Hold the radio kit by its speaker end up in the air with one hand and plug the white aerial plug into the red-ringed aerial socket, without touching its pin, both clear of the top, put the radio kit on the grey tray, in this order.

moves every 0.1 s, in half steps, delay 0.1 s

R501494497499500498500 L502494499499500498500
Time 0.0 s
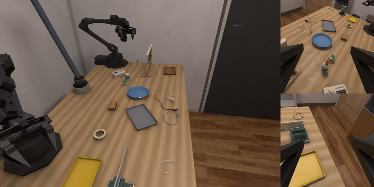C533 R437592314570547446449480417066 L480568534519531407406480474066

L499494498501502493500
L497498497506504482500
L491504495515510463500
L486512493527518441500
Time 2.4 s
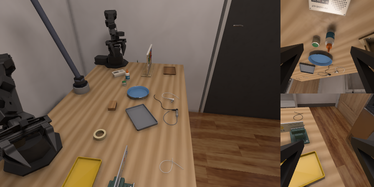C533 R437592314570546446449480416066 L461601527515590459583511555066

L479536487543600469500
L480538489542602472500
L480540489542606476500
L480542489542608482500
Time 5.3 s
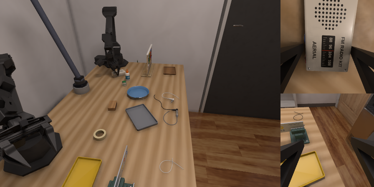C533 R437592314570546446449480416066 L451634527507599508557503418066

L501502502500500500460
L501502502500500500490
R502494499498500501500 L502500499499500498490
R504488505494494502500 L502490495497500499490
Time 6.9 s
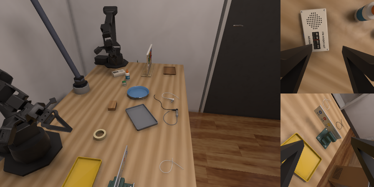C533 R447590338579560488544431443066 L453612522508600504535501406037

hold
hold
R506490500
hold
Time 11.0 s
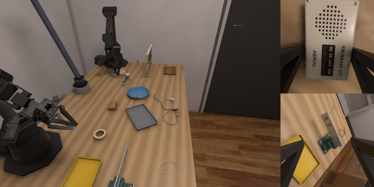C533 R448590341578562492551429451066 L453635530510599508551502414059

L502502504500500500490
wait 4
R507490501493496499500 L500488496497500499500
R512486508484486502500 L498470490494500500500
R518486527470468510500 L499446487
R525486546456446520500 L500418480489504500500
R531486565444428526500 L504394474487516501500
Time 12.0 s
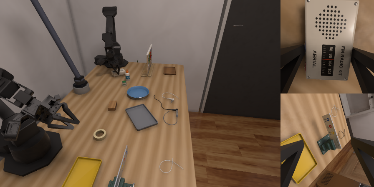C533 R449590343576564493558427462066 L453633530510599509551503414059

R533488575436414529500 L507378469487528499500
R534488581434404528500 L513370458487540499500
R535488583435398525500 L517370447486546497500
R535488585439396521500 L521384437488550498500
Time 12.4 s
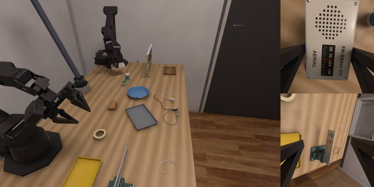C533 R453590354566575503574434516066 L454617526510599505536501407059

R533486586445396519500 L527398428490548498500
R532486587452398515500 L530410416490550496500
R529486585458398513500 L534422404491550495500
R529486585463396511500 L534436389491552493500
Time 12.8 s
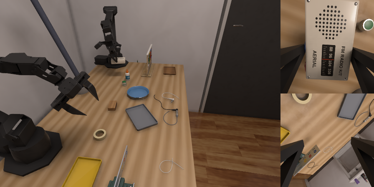C533 R457589367553584512555455571066 L457603516511599498509497400059

R527486586465392510500 L534446380489552494500
R528486588470390506500 L534458378488552492500
R528488588474388504500 L533468380488550492500
R526488589479386502500 L531476377490550491500
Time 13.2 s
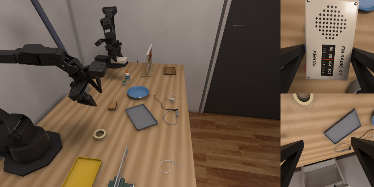C533 R461588379537590522506474596066 L462596499513599491480494402059

R526488589483384501500 L530482373489550489500
R523488588488388496500 L528488369489552489500
R523488586493390494500 L527492367488552488500
R523490586499390492500 L522498372490550487500
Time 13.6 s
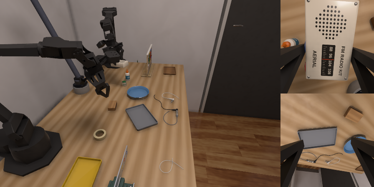C533 R464588392520593530448484584066 L465595481514598484453492412059

R523490588502388490500 L517500374490550487500
R522490588508386488500 L512504374489550485500
R519488592512384486500 L507504371489552485500
R514490592518384486500 L497506373490552482500
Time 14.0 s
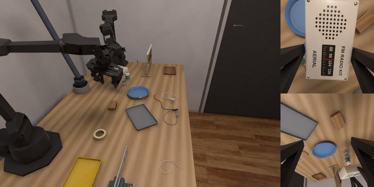C533 R467588404503592538408488537066 L468598463515596477430494429059

R512490592522386484500 L485506376492550482500
R505494591524396484500 L475502387491542484500
R502496588524412486500 L466498403493534488500
R499498576521438487500 L466492429
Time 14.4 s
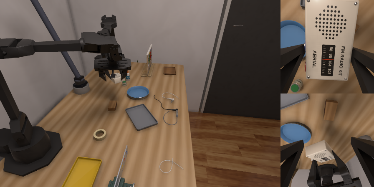C533 R469588417485589543403495477066 L466601445516594471414499449059

R499498561516462491500 L474486452
R500494541
L491480484
L496480491495502498500
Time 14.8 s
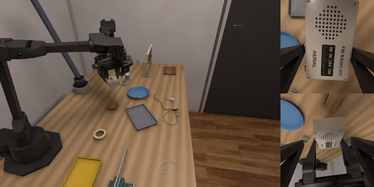C533 R468589425478586545410500457066 L462602439516594470411500455059

R504488509
R502488506
R496484502504500490500
R488480498505502485500
R481484497505506481500
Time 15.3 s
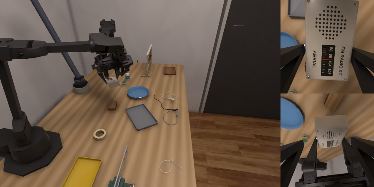C533 R469589426478586546410500456066 L462602438516594470411501455059

R478488498506506478500
R481508506506506482500
R486532514504504490500
R491538519502502495500
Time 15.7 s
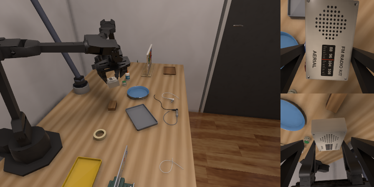C533 R467592426485587547409506459066 L462602438516594470411501455059

R493534520
R494528518
R495526515
hold
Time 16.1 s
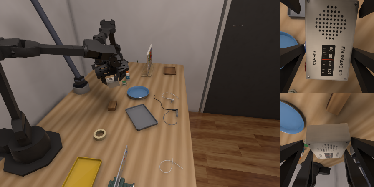C533 R466598428488587547409508460066 L462602438516594470411501455059

hold
hold
hold
R498498505502500499460
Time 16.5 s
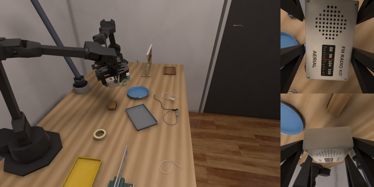C533 R465600429488587547409508460066 L462602438516594470411501455059

R498498505502500499460
R498498505502500499460
R500498504502500499490
R500498504502500499490
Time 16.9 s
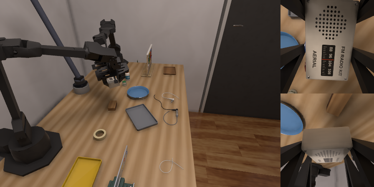C533 R465601429488587547409508460056 L462602438516594470411501455059

R498498505502500499490
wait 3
R498496505
hold
hold
L498478494493502499510
hold
hold
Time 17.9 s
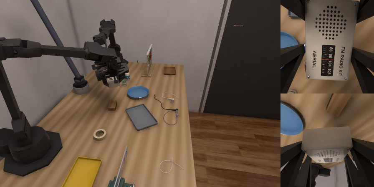C533 R465601429488587547409508460056 L462603438516594470411501455064

hold
L497466503494500500500
L496442510491500499500
L491422521488500498500
L485408532
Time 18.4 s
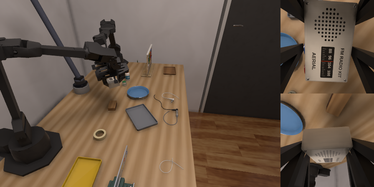C533 R465601429488587547409508460056 L462603438516594470411501455066

L482398551487498499500
L485402569487494499500
L510414580486488497500
L545428581483482496500
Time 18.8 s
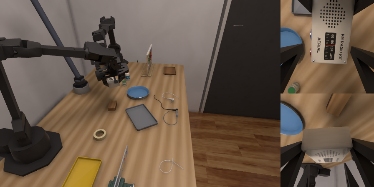C533 R465601429488587547409508460056 L460597444516594469411501454066

L587460568486476497500
L624500548490472498500
L646522524490470498500
L654518505488468496500
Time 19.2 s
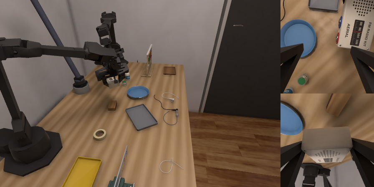C533 R465601429488587547409508460056 L469596454520593469416500445066

L657518493485468495500
L656530485488468496500
L657532476485470495500
L656536474485470495500
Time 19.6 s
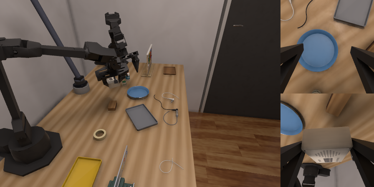C533 R465601429488588547409508460056 L492601455526591469426498433066

L653538471485470495500
L646538470485472495500
L640542468485472495500
L638548467484472494500
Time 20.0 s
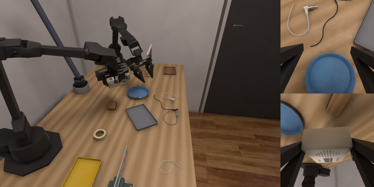C533 R465601429487588547409508460056 L514609451532589468438495422066

L631558467484472494500
L623568468485474495500
L601564473487478495500
L573552478490486496500
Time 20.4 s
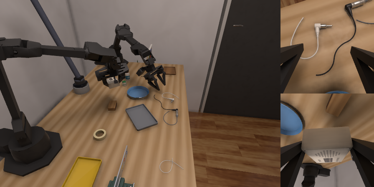C533 R465601429487588547409508460056 L533620446538587468449491414066

L545528483
L525504487
hold
hold
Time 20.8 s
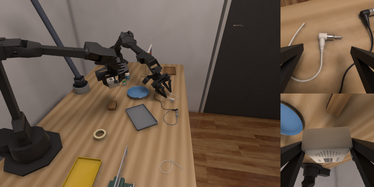C533 R465601429487588547409508460056 L541630445540586469454489412066

hold
L510448492488498496460
L510428494481496497460
L511430495478496498460
L512444502476494499468
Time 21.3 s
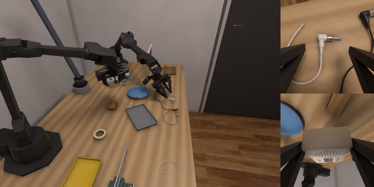C533 R465601429487588547409508460056 L542631444540586468455488412056

L512478502481494501500
L510516502486494504500
L510514498
L512504493493498499500
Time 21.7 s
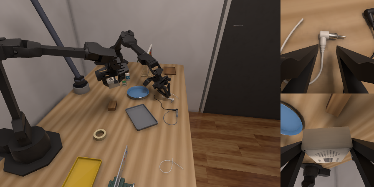C533 R465601429487588547409508460056 L542634445538585464458481411024

hold
hold
hold
hold
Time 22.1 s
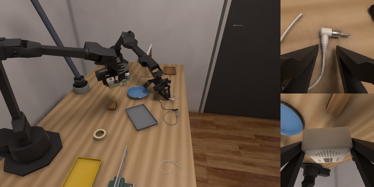C533 R465601429487588547409508460056 L542637445538585463458480411024

L513480495495500498489
L516480496497500497500
L520480496
L520478496
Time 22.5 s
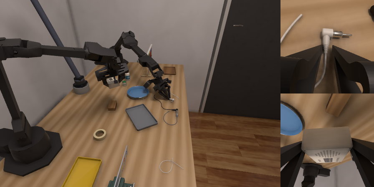C533 R465601429487588547409508460056 L543637445538585463458480411013

L520480496
L520482496
L517484493
L516486491496500495500
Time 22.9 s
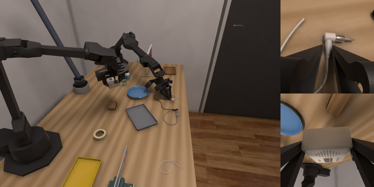C533 R465601429487588547409508460056 L545637445538585463458480411013

hold
hold
hold
hold
L509486496497500497487
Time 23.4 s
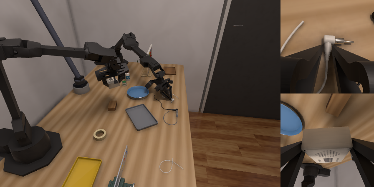C533 R465601429487588547409508460056 L545637444538585463458480412013

hold
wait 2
L506460493494500496500
L500414489489500494500
L486374493487504495500
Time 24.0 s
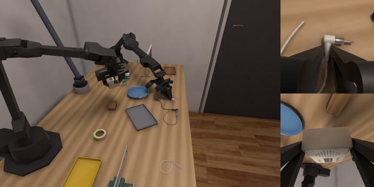C533 R465601429487588547409508460056 L546638444538585463458480412008

L466336501488508492500
R502492504 L444310510489518489500
L423314519492526486500
L403334527494534485500
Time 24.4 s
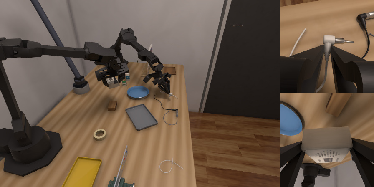C533 R465601429487588547409508460056 L541626446537584461453480414008

L384354533496538484500
L370370537498542484500
L360384539498544484500
L356396538498544484500
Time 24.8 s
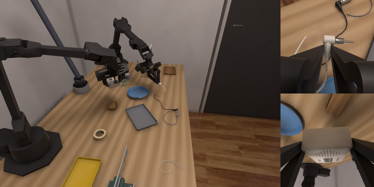C533 R465601429487588547409508460056 L524612452533584457436486425008

L356406538498544484500
L354414535498544484500
L356420528496542484500
L357428516494540485500
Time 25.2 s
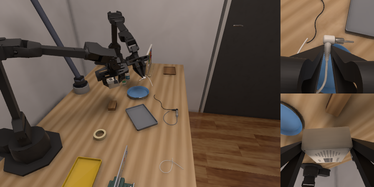C533 R465601429487588547409508460056 L502605458527584453419493441008

L359436500495538487500
L376452484495532489500
L409474473499522492500
L444484474498512496500
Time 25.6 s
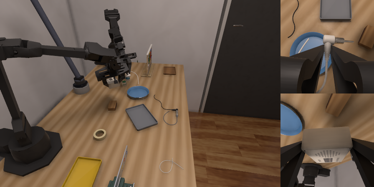C533 R465601429487588547409508460056 L482602457522584450410498457008

L473486481
L489488485497502499500
hold
hold
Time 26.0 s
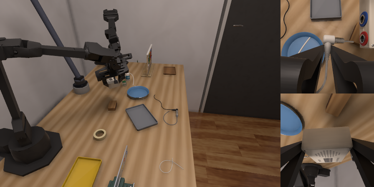C533 R465601429487588547409508460056 L477602456521584450408499460008

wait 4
L501484491496494506500
L500484489495486515500
L495484489496484517500
L491484489495486515500
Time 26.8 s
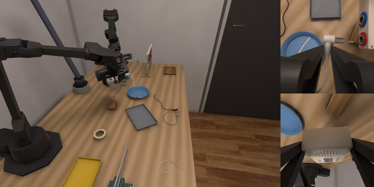C533 R465601429487588547409508460056 L477602455520584450409497458008

L491484489
L493484488
hold
hold
